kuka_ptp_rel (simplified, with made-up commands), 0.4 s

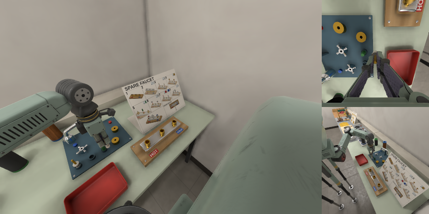R joints -58 108 72 125 66 94 19, 587 -56 125, 1 1 -100, -100 0 -1, 6. Torso joints 602. Base. Camera 219 -58 535, 57 -53 -63, -68 -74 0

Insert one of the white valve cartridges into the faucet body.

PTP_REL {A1 11.48, A2 1.93, A3 -2.64, A4 2.96, A5 -3.29, A6 -0.68, A7 -15.18}
GRIP(0.0)
